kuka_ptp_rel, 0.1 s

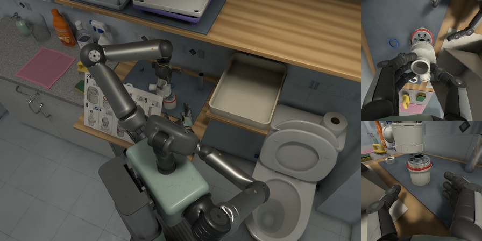R joints 56 0 -95 111 3 -40 146, 313 364 56, 24 95 -22, 97 -24 1, 92, tips 0 -55 145, 23 54 147, 0 54 147, -23 54 147. L joints 14 139 -7 126 -75 41 158, 313 471 181, -6 9 -99, -79 -61 -1, 35, tips 0 25 144, 23 -19 145, 0 -28 147, -23 -18 145. Torso joints 595. Base. Camera -128 -430 1339, 28 48 -83, 83 -56 -4

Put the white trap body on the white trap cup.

R: PTP_REL {A1 -0.16, A2 -1.38, A3 0.41, A4 -1.78, A5 -0.53, A6 0.38, A7 0.17}
R: GRIP(92.2)
L: PTP_REL {A1 0.01, A2 -0.04, A3 -0.07, A4 -0.05, A5 -0.01, A6 -0.03, A7 -0.08}
L: GRIP(20.2)
